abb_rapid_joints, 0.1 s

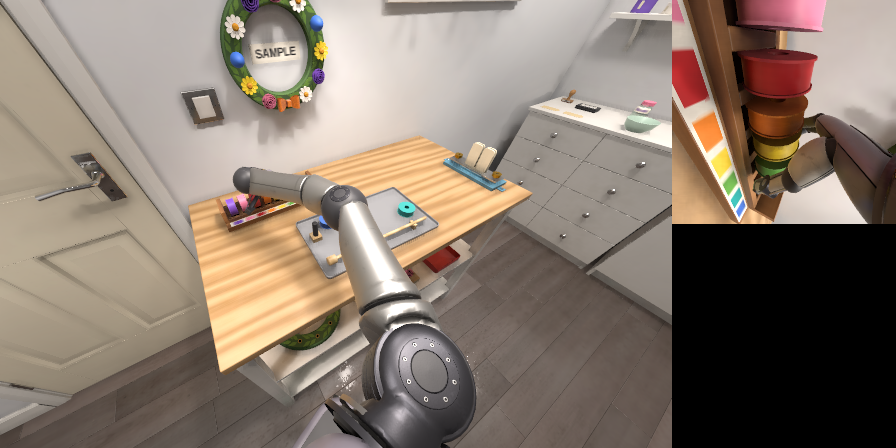R joints 96 42 71 56 -136 -71 30, 642 -435 52, -22 -68 -70, 95 -32 1, 65, tips 12 0 105, 20 78 105, 5 78 106, -9 34 55. Torso joints 691. Base. Head -50 45. Camera 103 -65 516, 45 -54 -71, -77 -64 0
MoveAbsJ [95.8,41.7,71.4,55.6,-135.6,-71.4,30.2], vmax, fine, tool0;
g_MoveTo 65.4;
Set_thumb [12.1,0.1,104.5];
Set_index [19.7,78.2,105.4];
Set_middle [5.4,78.0,105.7];
Set_ring [-8.9,34.0,55.1];
Set_torso [691.1];
Set_base [0.0,0.0,0.0];
Set_head [-50.5,45.4];

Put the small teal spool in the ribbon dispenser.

MoveAbsJ [99.2,44.3,72.0,58.2,-134.1,-73.0,28.5], vmax, fine, tool0;
g_MoveTo 67.0;
Set_thumb [12.2,-0.4,104.5];
Set_index [19.6,78.2,105.4];
Set_middle [5.3,78.9,105.6];
Set_ring [-8.9,34.0,54.4];
